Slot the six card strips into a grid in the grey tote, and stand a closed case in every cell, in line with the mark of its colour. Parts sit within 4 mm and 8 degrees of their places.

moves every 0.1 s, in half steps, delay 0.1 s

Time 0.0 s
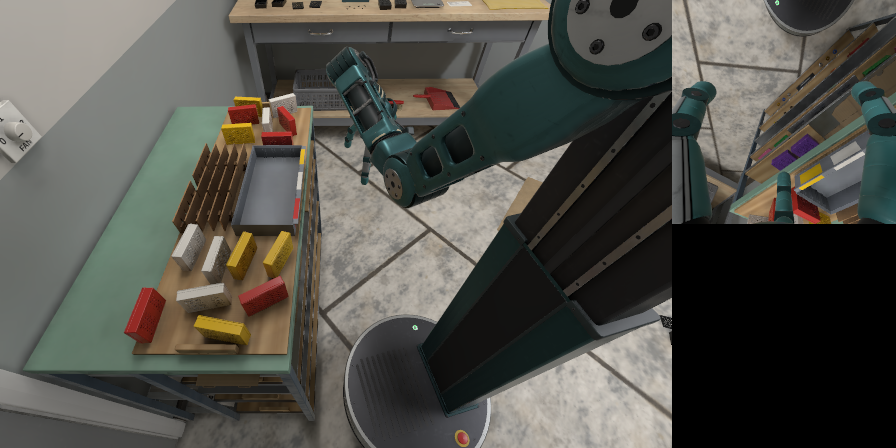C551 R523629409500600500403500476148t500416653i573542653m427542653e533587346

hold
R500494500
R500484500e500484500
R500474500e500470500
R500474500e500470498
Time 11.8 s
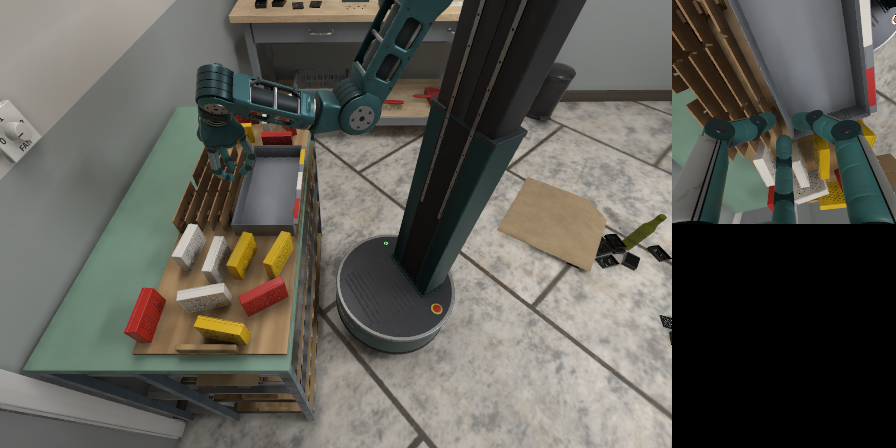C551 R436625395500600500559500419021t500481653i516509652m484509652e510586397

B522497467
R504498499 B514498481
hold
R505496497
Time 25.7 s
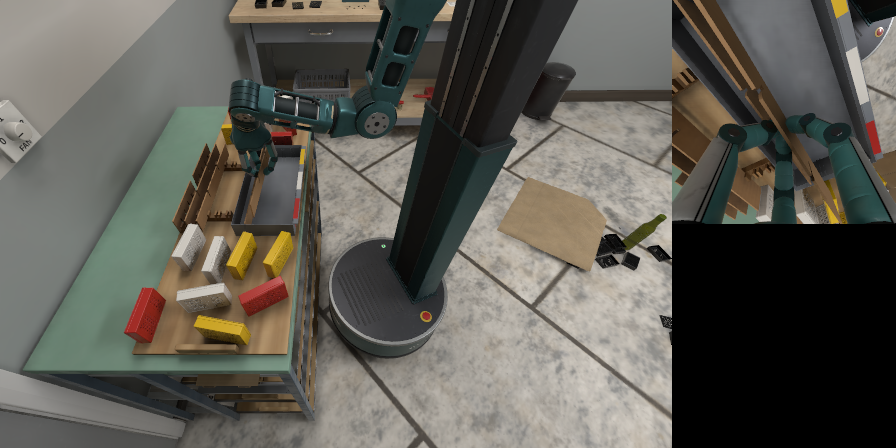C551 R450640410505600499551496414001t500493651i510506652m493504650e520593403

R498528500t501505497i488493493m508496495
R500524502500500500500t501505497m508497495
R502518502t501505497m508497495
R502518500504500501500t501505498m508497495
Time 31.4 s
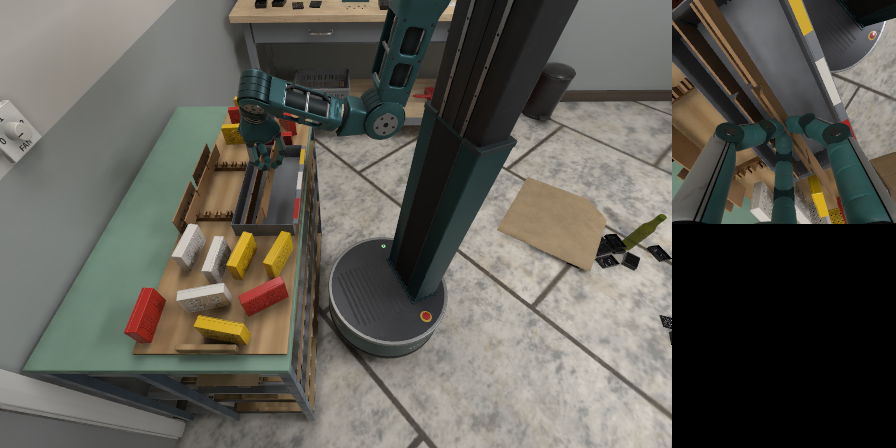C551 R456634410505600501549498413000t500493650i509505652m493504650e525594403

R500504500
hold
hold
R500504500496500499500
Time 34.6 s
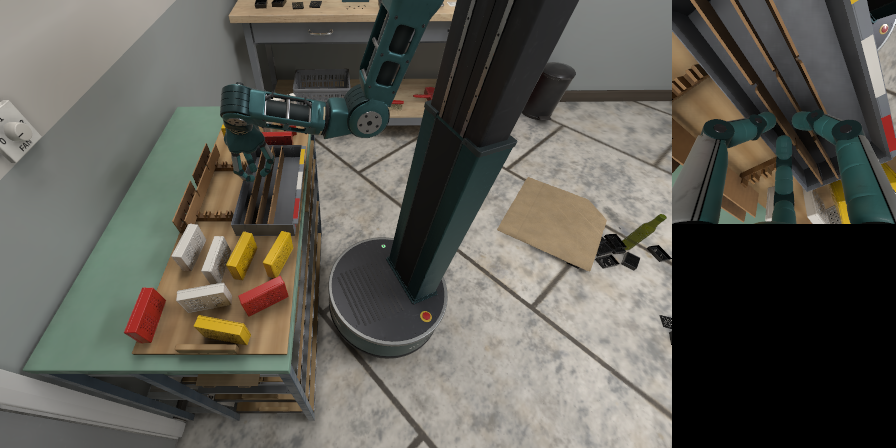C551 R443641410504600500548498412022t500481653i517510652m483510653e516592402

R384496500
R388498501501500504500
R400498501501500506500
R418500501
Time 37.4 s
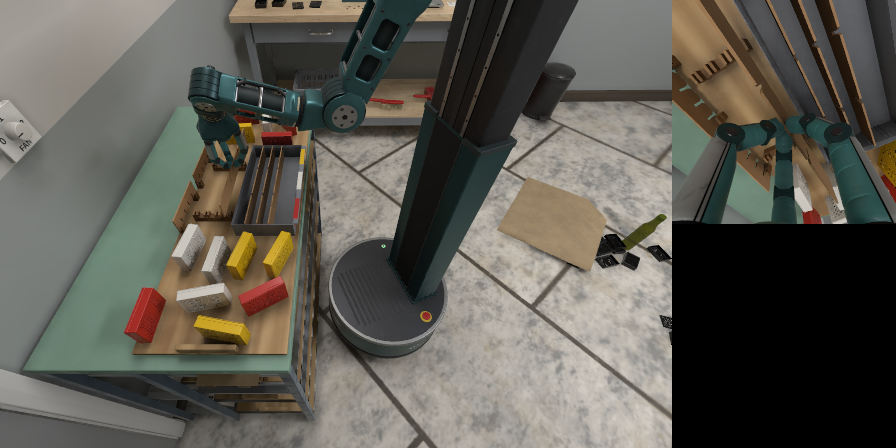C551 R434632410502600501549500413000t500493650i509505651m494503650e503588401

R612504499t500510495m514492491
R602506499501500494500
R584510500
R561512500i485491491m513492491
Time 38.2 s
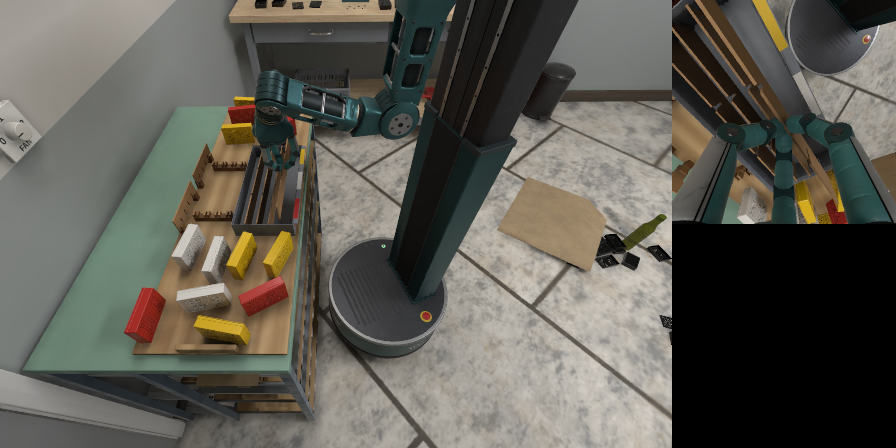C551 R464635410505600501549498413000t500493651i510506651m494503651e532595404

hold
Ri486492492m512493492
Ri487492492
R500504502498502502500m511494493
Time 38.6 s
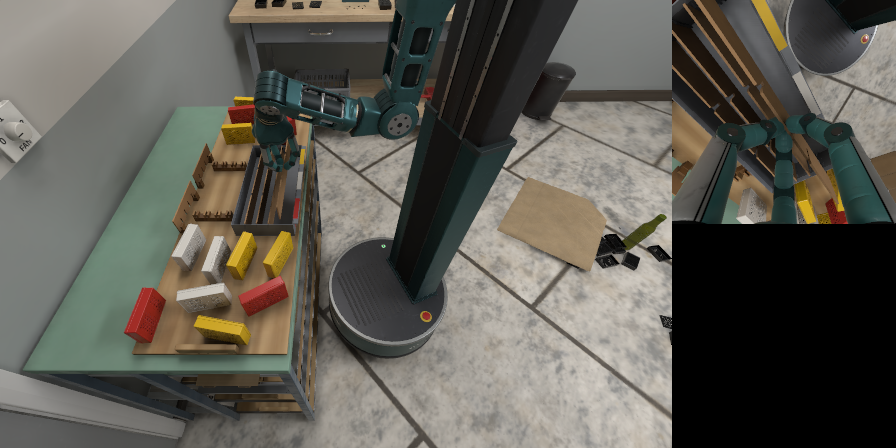C551 R464635409506600500549497413000t500493651i510506651m494503651e532595404

R500510502495504503500t500507496i488493493
R502520502497502504500m510494494
R500526500i489493493
R500522500m509495494
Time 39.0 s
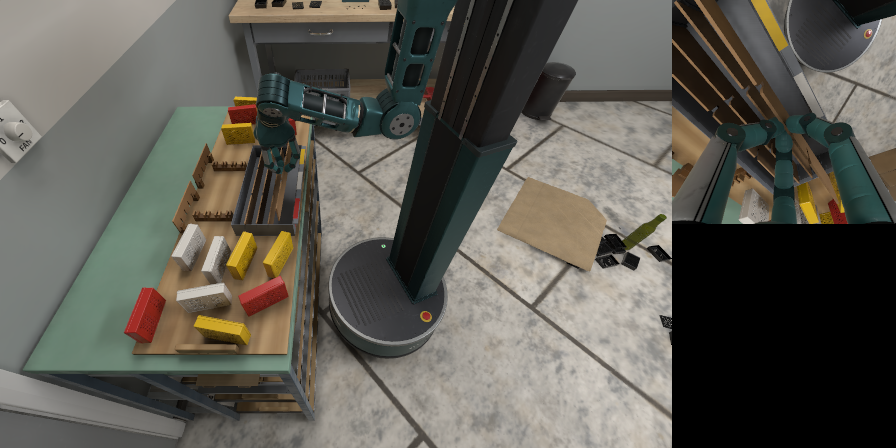C551 R464638410504600498548496412001t500492651i510506652m494504651e534595405

R500516500
R500518500502500500500
R500526498506500501500m510494494
R500530498i488493493
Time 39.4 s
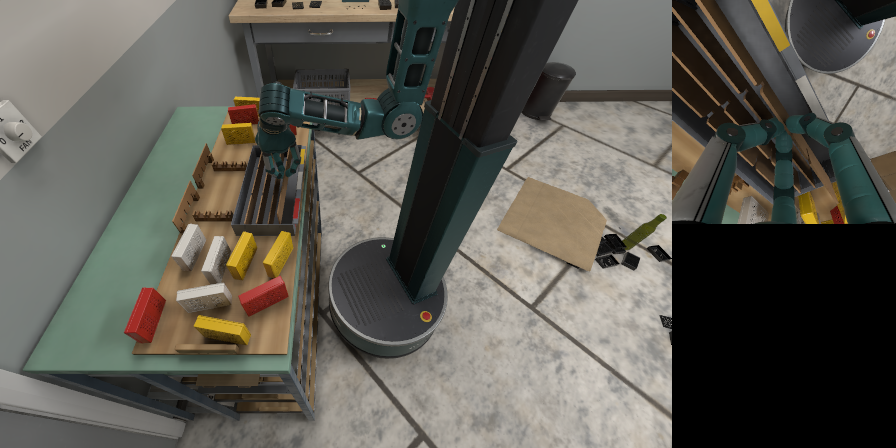C551 R464642410504600499548497412001t500493651i510506652m494504651e535595405

R500530498504500501500
R500524498
R500518500
R500510500
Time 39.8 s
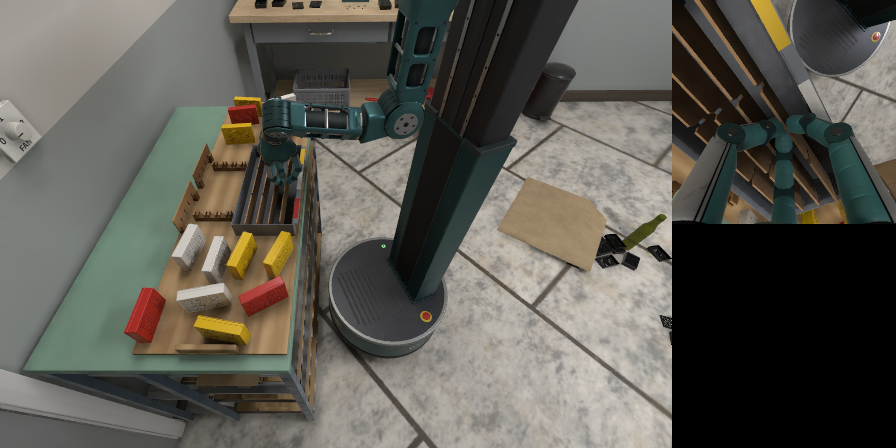C551 R464648409504600502548500412001t500493651i510506652m494504651e535595405

R500504500
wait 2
R500498500t500505497i490494494m508495495
Rt500499499i496498497m501499498
R500498500t500491501i504502500m493504501
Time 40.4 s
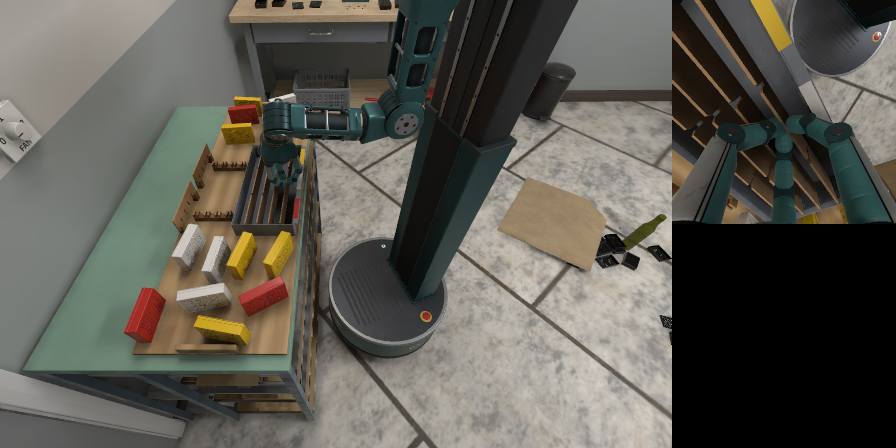C551 R464649410503600502548500412001t500492651i510506652m494504651e536595405

Rt500489502i506504501m490506502
Rt500489502i506504501m489506502
R500498500t500495501m494504501
R500488500t500499500i502501500m498501500
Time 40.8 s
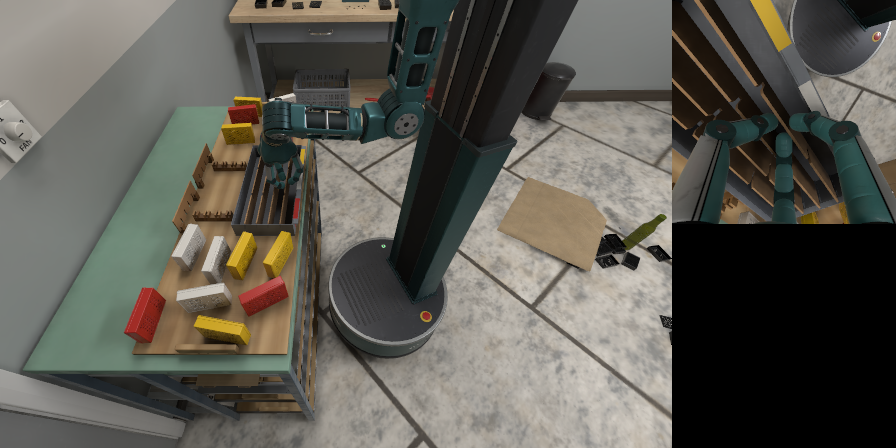C551 R464649410503600502548500412018t500482652i515509652m486508652e536595405

R498478500t500501500
R487468495500494500500
R471466490500484500500
R441474480500468500500
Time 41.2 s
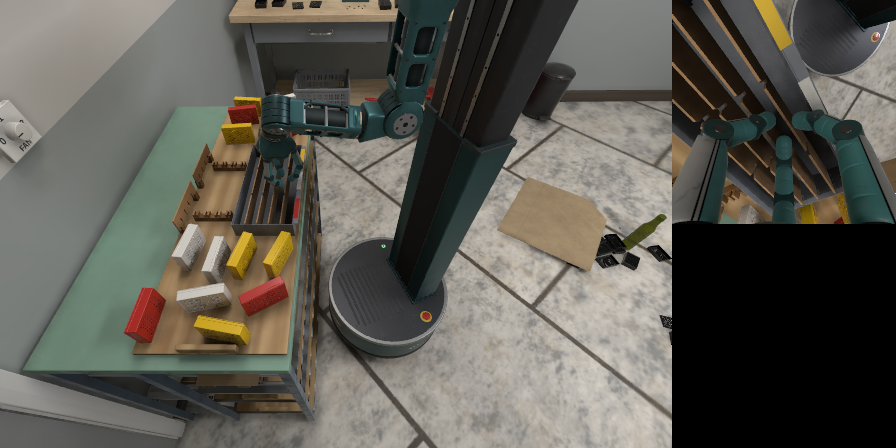C551 R463644409503600502549500413022t500481653i517510652m483510652e534595405

R412486471500454500500
R392494467500446500500
R387496464498444502500
R385496464497444504500
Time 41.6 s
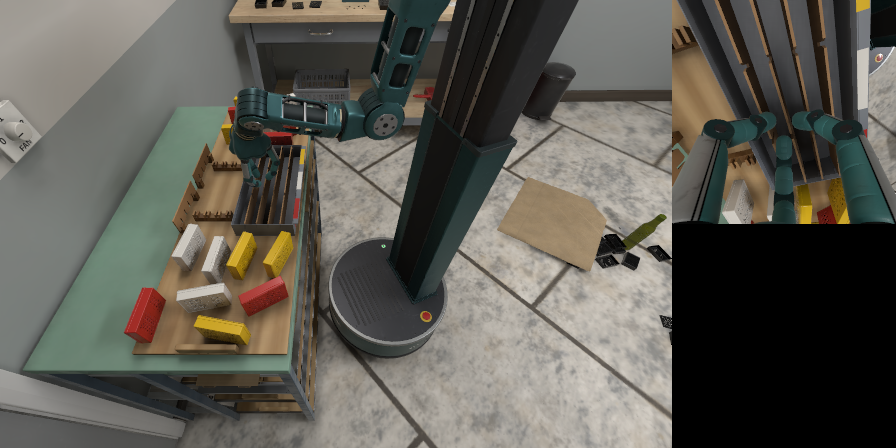C551 R447641404503600503573500432022t500481653i517510652m483510652e522593402

R385498464497446504500
R384498466497446504500
R386498466497448504500
R400500469498454502500
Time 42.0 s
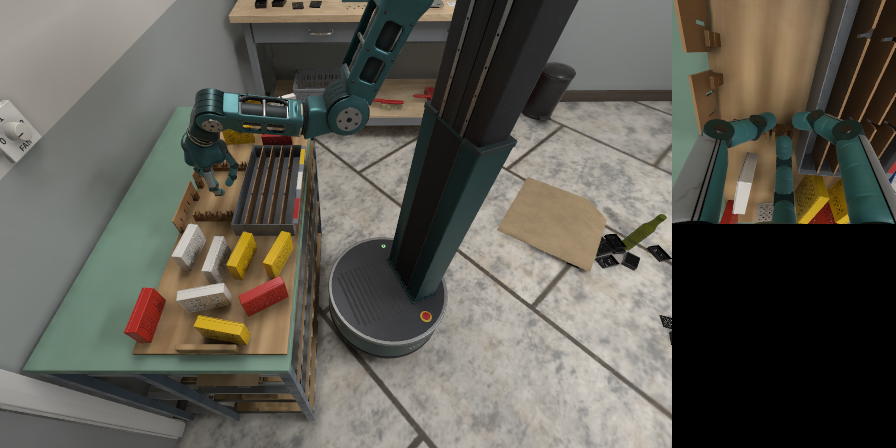C551 R422640396501600502594499466022t500481653i517510652m483510652e502587399

R415502474498462502500
R438502482497472504500
R458502488497482504500
R481502494498490502500
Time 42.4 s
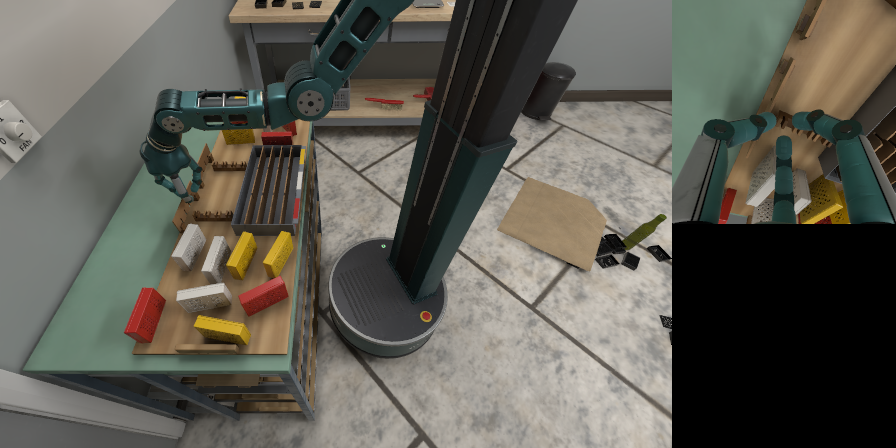C551 R403640391501600501600499494022t500481653i517510652m483510652e486577398

hold
hold
hold
R500502500
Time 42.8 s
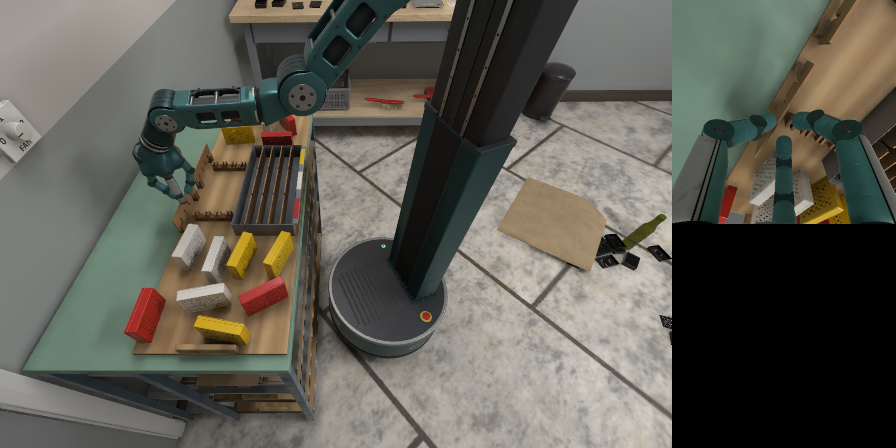C551 R401640390500600500600500499022t500481653i517510652m483510652e483575398

R500512500t500505500i496498500m504498500
R498530500
R498532500t500505500m504498500
R500518500t500505500i496498500m504498500
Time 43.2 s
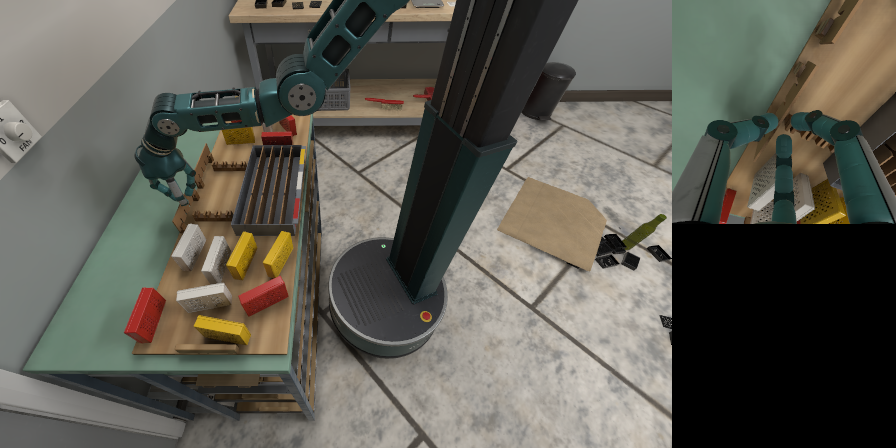C551 R401644390500600500600500498016t500485653i515508652m486508652e483575398

Rt500504500i496498500m504498500
Ri496498500m504498500
Rt500503498i497498498m504498498
Rt500509495i490494494m510494494
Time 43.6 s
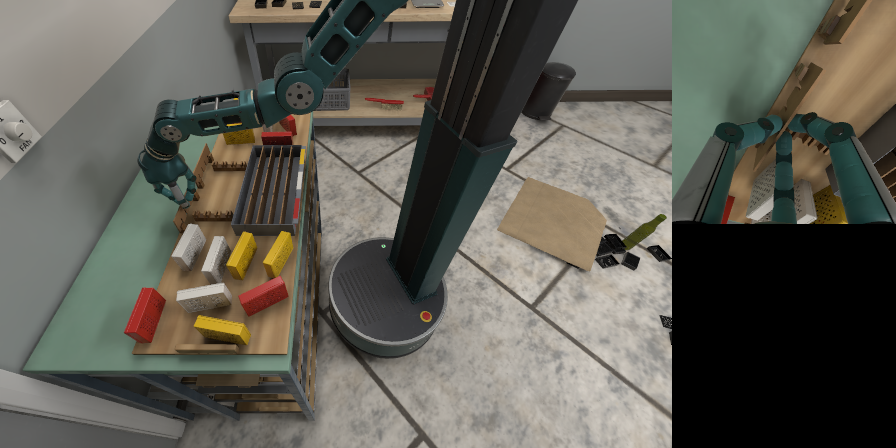C551 R401646390500600500600500498008t500489653i511506653m489506653e482574398

R500494500t500513493i486492490m515491490
R498482500t500513493i486492491
R507466503500506500500t500514492i487493491m513492491
R520452510500516500500t500515492i488493492
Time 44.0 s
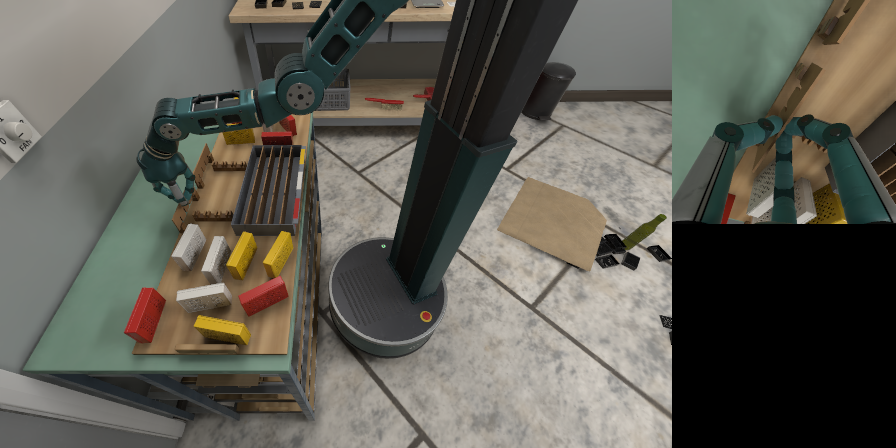C551 R400644390500600500600500498001t500489652i507504650m493504650e483574398

R541452522502530500500t500514492i487493491m513492490
R560464536502546500500
R575478545500558502500
R579484546500562502500
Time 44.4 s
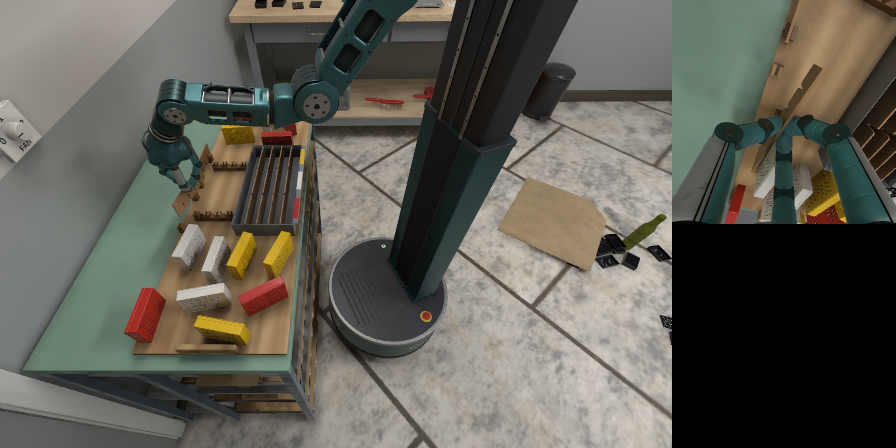C551 R408635394499600501597501478000t500489652i507504649m494504650e491581399

R579490546502564500500
R575494545502564500500
R575496545502564500500
R575498545502562498500
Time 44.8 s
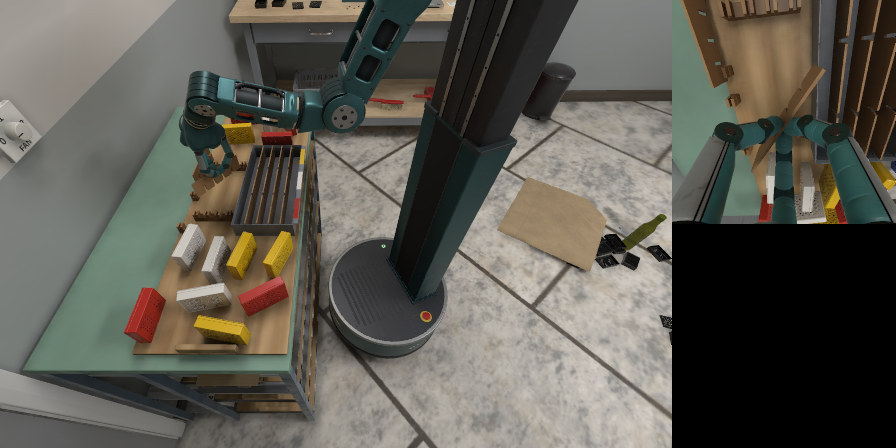C551 R425632404497600501577503437000t500489652i507504649m494504650e504588401

R573500545504562499500
R571502544504564499500
R567506541502562498500
R562508538502556498500
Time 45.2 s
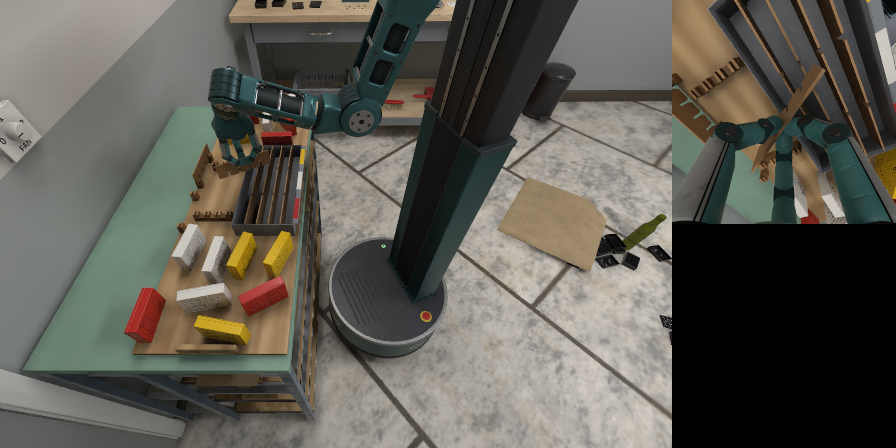C551 R441632413497600504541505409000t500489652i507504649m494504650e513591402

R555508533502550498500
R544508525502540498500
R529510518502526498500
R517510509500514498500
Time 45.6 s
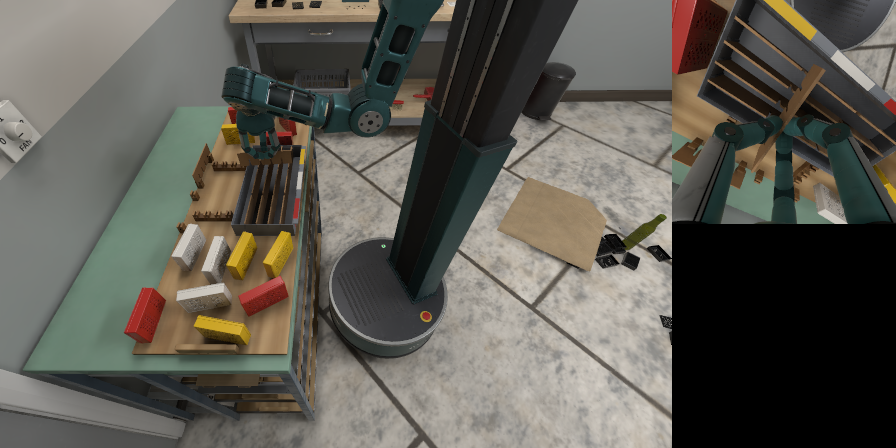C551 R452633420499600506505506400000t500489652i507504649m494504650e518592404

R505508505500508498500
hold
R500500500
hold
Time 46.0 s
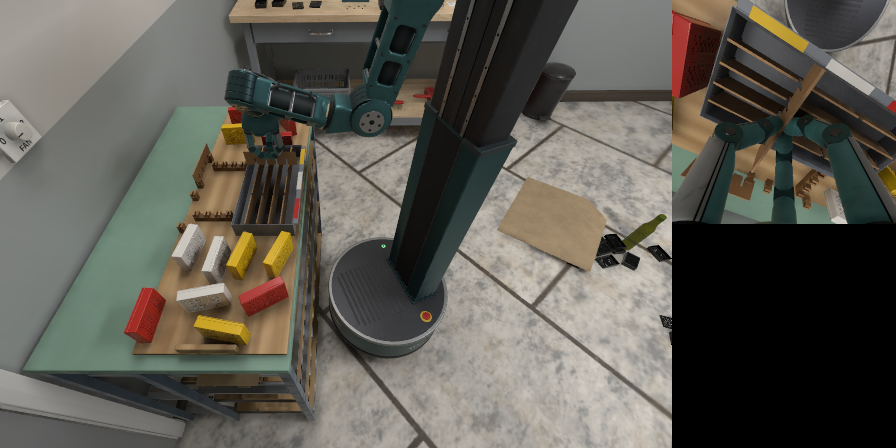C551 R454635422500600506498506400000t500489652i507504649m494504650e518593404

hold
R504506499500498508500m512493492
R506512499499496514500
R506518501500498512500
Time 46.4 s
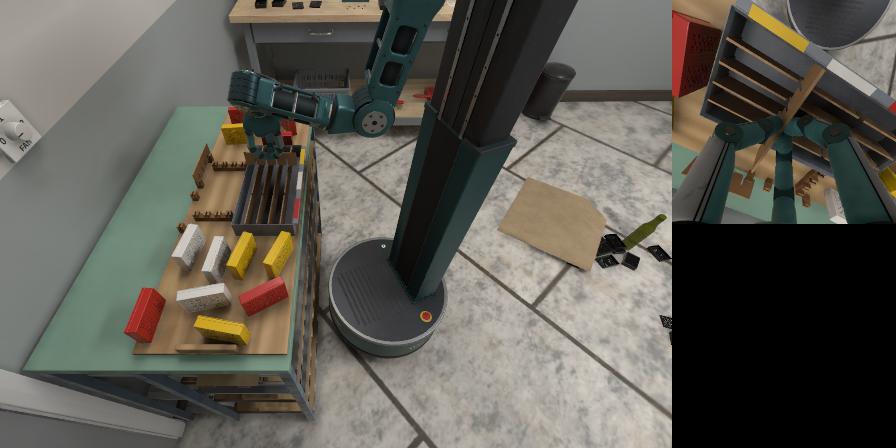C551 R455636421497600506499506400000t500489652i507504649m494504650e520593404

R502522500
R500520500500500500500
R498512500499500496500
R496512499500500492500
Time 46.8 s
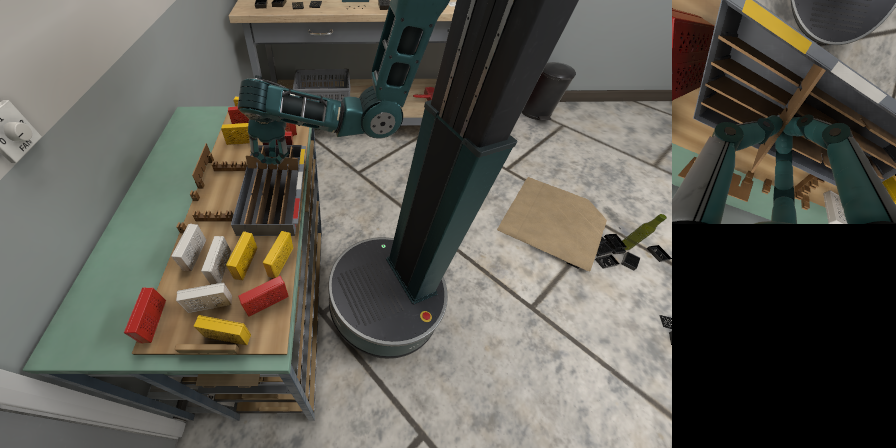C551 R455640422493600506499506400000t500489652i507504649m494504650e524594404

R496518499500500490500
R496526499500500492500
R498532502
R500524502500500498500
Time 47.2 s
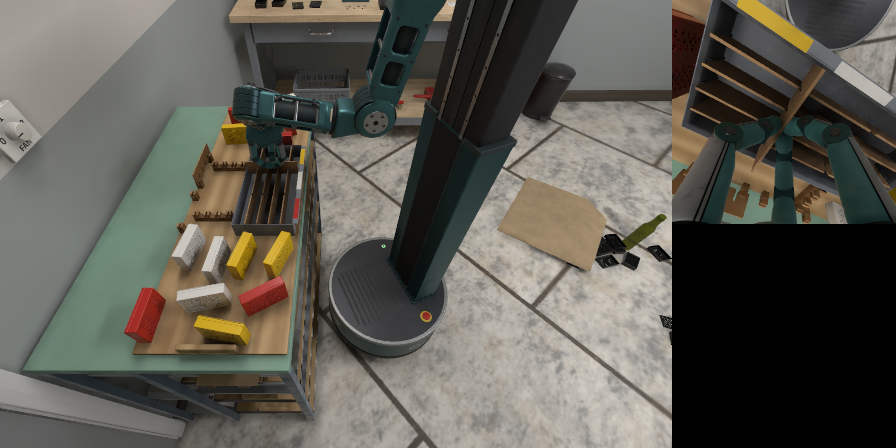C551 R455644421500600505499505400000t500489652i507504649m494504650e521593404

hold
hold
hold
hold
R500498500t500508496i494496496m506496496
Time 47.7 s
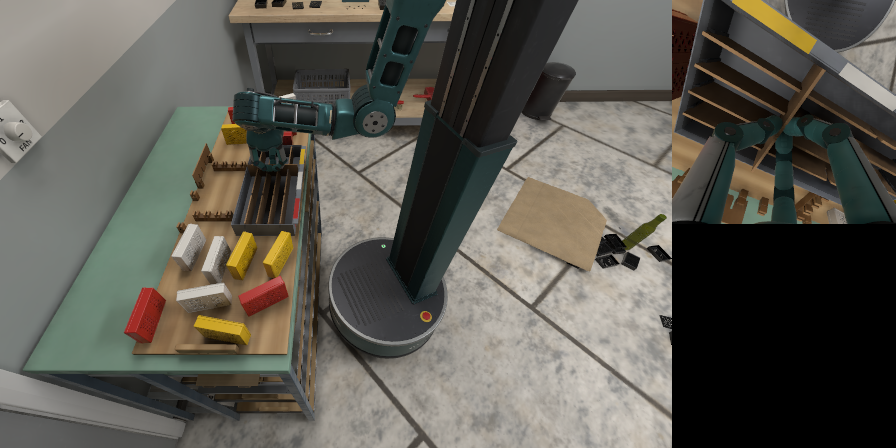C551 R455646422500600506499506400000t500489652i507504649m494504650e520593404

Rt500501500i499500500m501500500
Rt500499500i501500500m499500500
Rt500499500i501501500m499501500
Rt500498499i502501499m498501499
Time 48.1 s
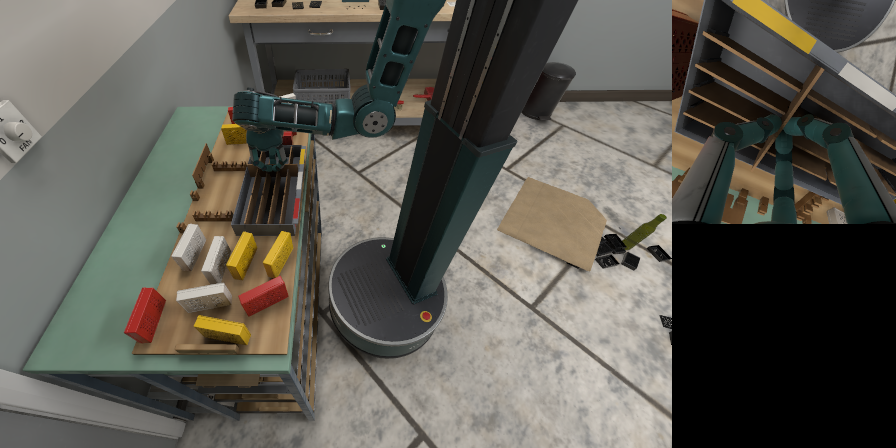C551 R455646422500600506499506400003t500488653i507504650m493504650e520593404

R500498500t500498499i503502500m497501500
R500488500t500495499i507504501m494504501
R498476500t500495500i507504502m494504502
R492458500500498500500i505503502m495503502
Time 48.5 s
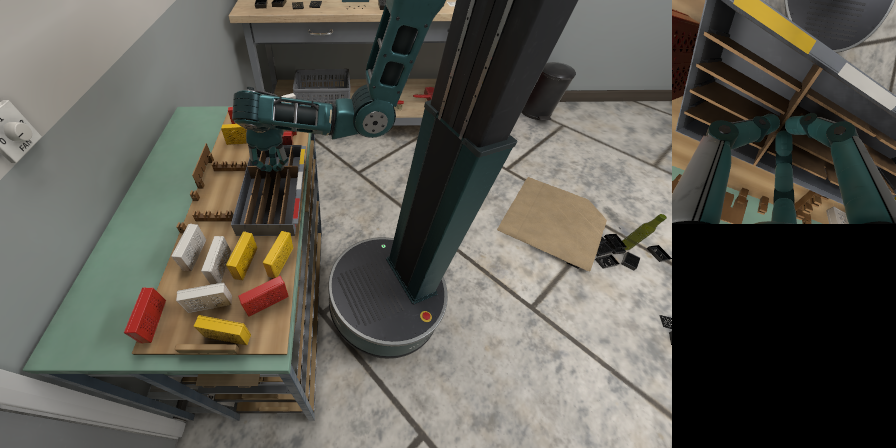C551 R455645422500600506499506400010t500485652i511506650m490506650e520593404

R479446502500494500500
R443448509498484500500i501501501m498501501
R407456517496476499500
R382468520496470499500
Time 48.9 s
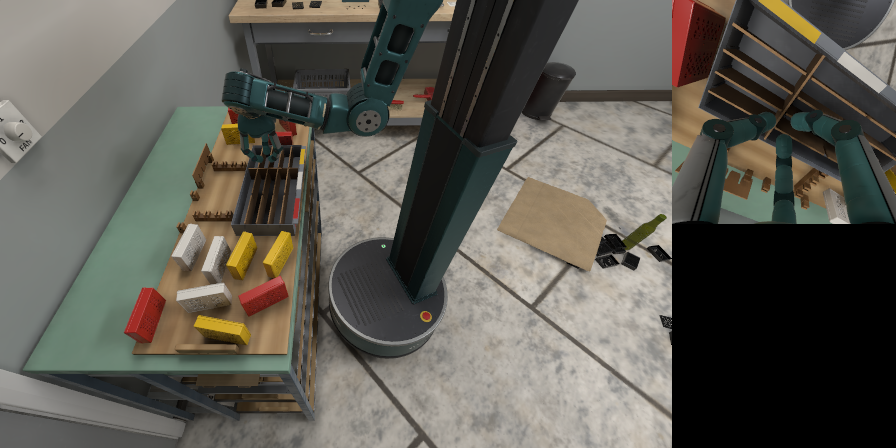C551 R449635422500600505505505400020t500481652i515509652m485509652e514592404

R372478522498466500500
R369484524498464500500
R373488523496466501500
R386494519496470501500
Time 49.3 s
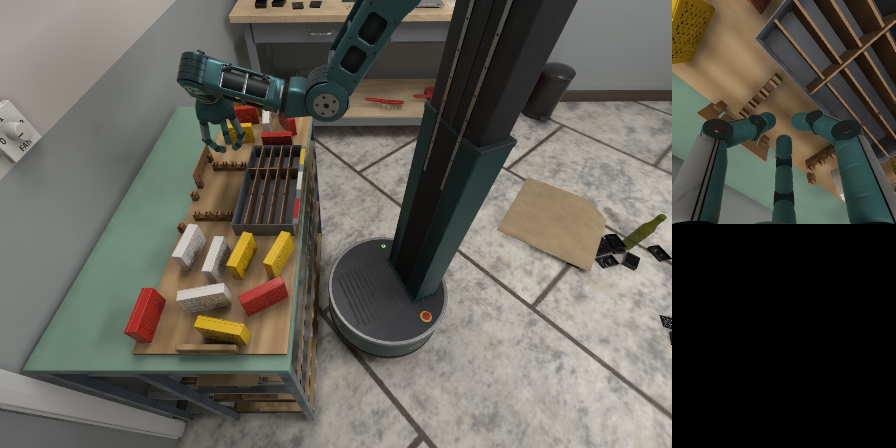C551 R423630427501600503529502404021t500481652i516509652m484509652e493582407

R406498514498474502500
R429500511500482502500
R452502507500488502500
R477504504
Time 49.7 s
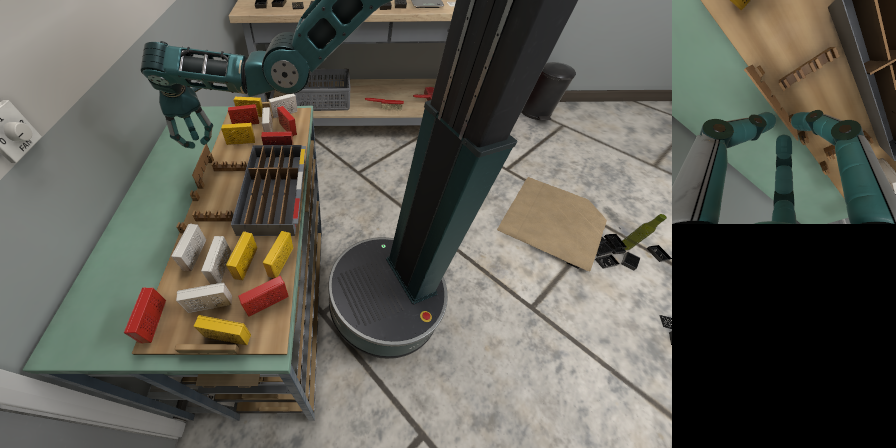C551 R402629431501600501546500411021t500481652i516509652m484509652e476568410

R494502501500498502500
hold
hold
hold
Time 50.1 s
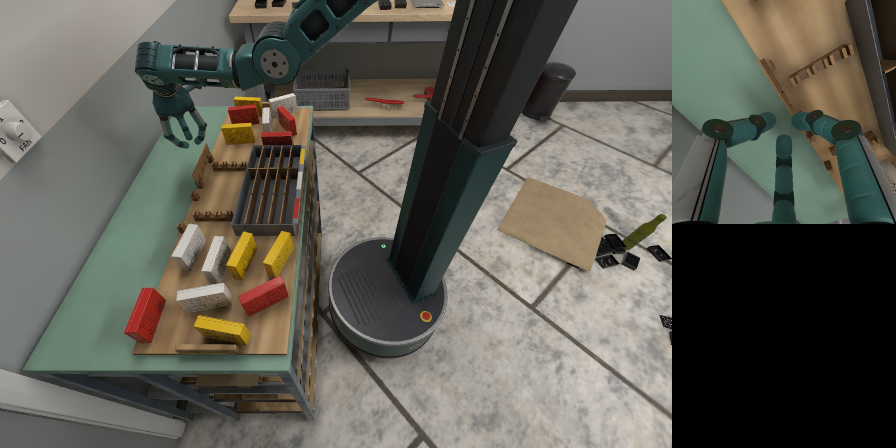C551 R399629431500600500548500412021t500481652i516509652m484509652e473565410

R500510500e502512500
R500528500e502528500
R500542500e500540500
R500544500e500544500
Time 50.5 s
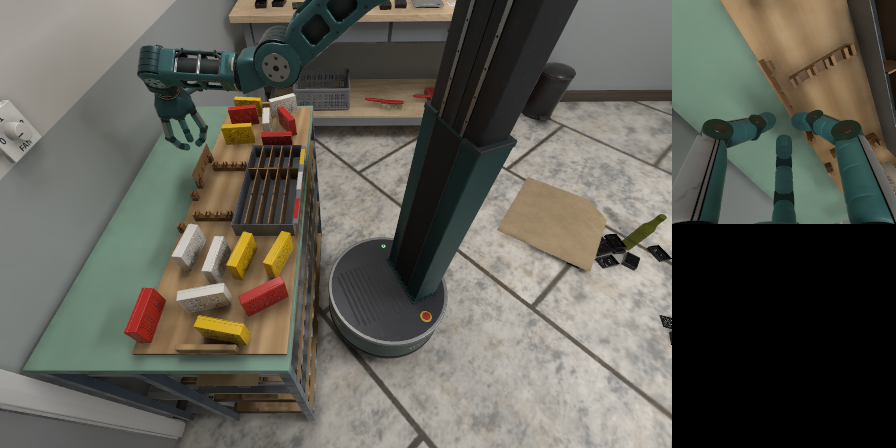C551 R399632431500600500548500412021t500481652i516509652m484509652e473568410

R498538500e500544500
R500526500e502532500
R500510500
hold
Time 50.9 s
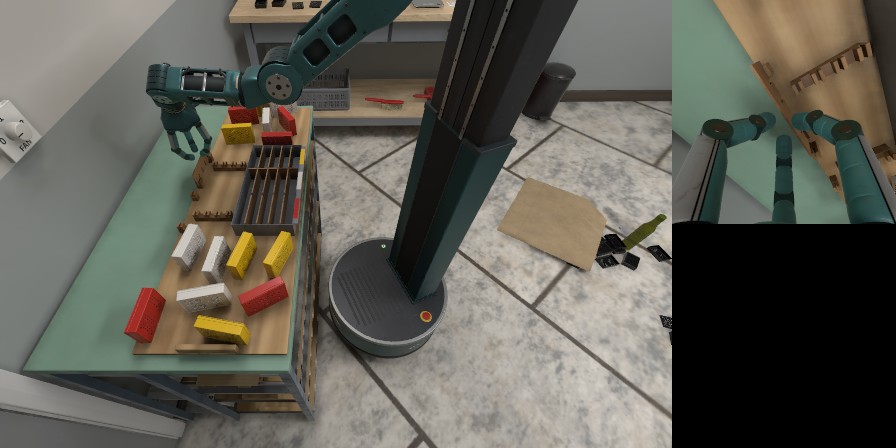C551 R399640431500600500548500412021t500481652i516509652m484509652e473577410

hold
hold
hold
R500522498500498500500t500504500i497498500m503498500
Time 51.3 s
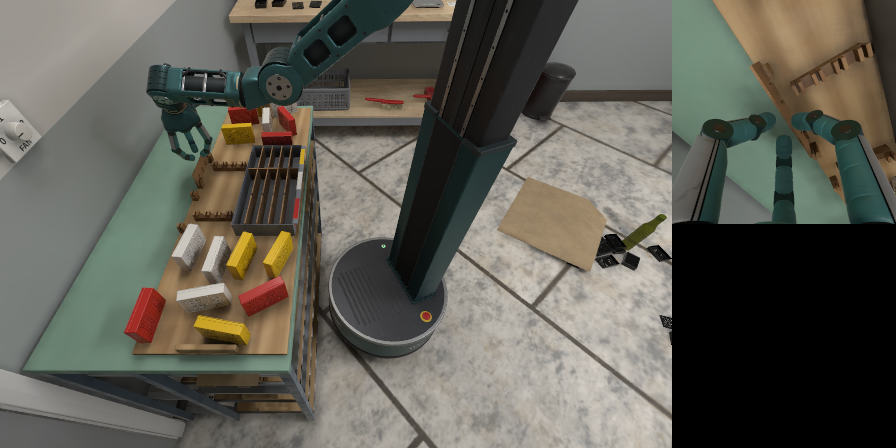C551 R399640431500600500548500412021t500481652i516509652m484509652e473577410

R498538498m504498500
R498530498t500504500
Rt500504500i497498500m504498500
R500500500t500504500i497498500m504498500
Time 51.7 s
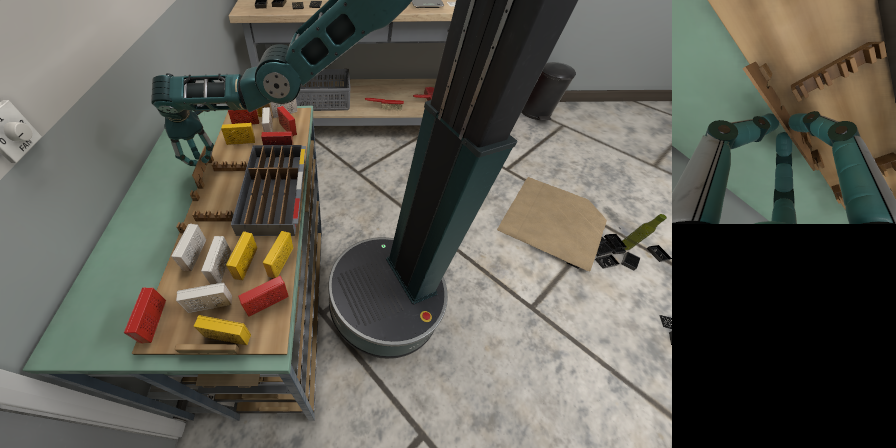C551 R399646431500600500549500413013t500485652i513507652m488507652e472575410

Rt500504500i497498500
Rt500501500i499500500m501499499
R500498500t500504498i494497497m506496496
R500492500t500509495i487493492m513492492
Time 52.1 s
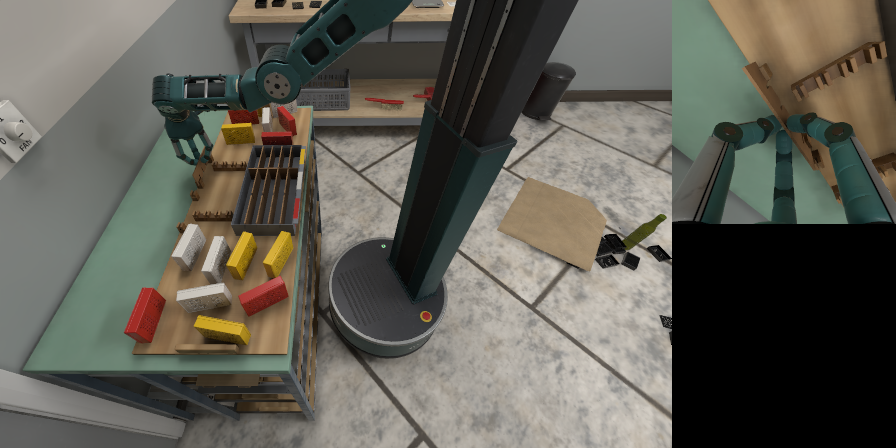C551 R399646431500600500549500413007t500489652i511506652m490506652e472576410

R500482500t500513492i482490488m518490488
R500470500
R500464500
R500474500t500510495
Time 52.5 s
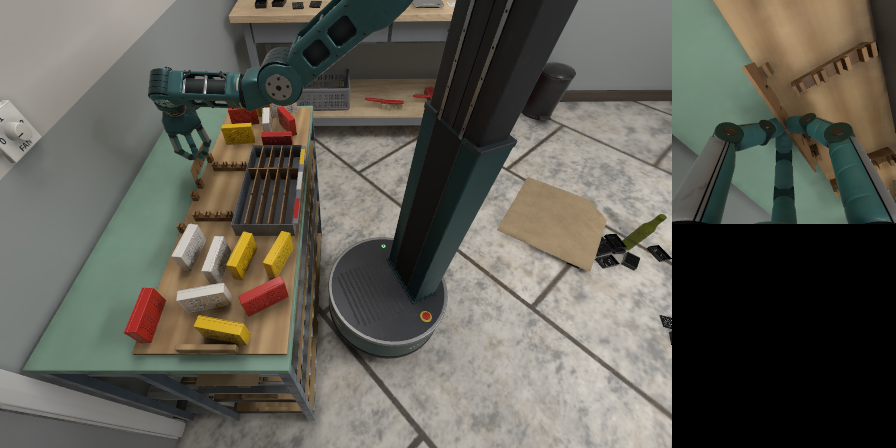C551 R399641431500600500549500413000t500493650i509505651m494503650e473576410

hold
hold
hold
R500498500
R500488500e500490500
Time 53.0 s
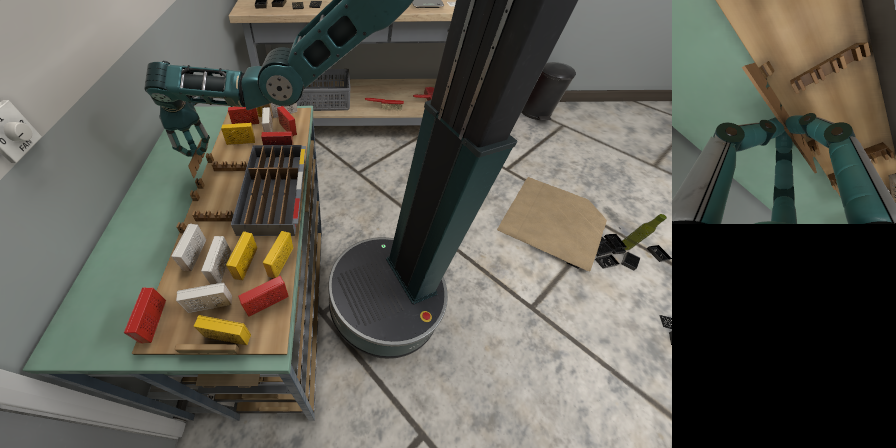C551 R399639431500600500549500413000t500493650i510505651m494503650e473577410

R500474500e500474500
R500460500e500462500
R502456500e500458500
R502460498e500458500
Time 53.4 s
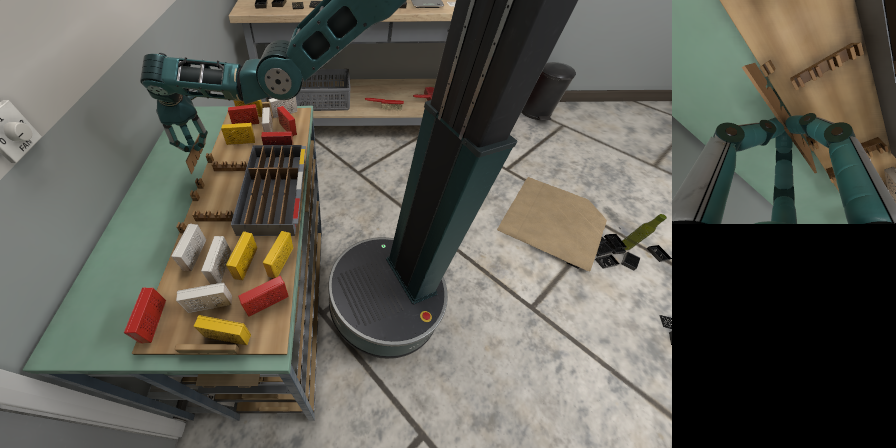C551 R399634431500600500549500413000t500493650i510505651m494503650e473572410

R500472500e500464500
R500488500
hold
hold
